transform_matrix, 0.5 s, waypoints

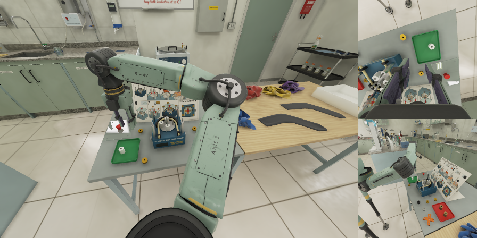R 655 138 964, -1 -1 -100, 27 96 -1, 38. Base. Camera 239 -15 1311, 75 -13 -65, -18 -98 0
matrix: -0.962 0.272 -0.005 0.655 0.272 0.962 -0.008 0.138 0.003 -0.010 -1.000 0.964; gripper: 0.038
base: 0.000 0.000 0.000

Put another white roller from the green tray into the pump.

matrix: -0.963 0.271 -0.004 0.643 0.271 0.963 -0.003 0.205 0.003 -0.004 -1.000 0.863
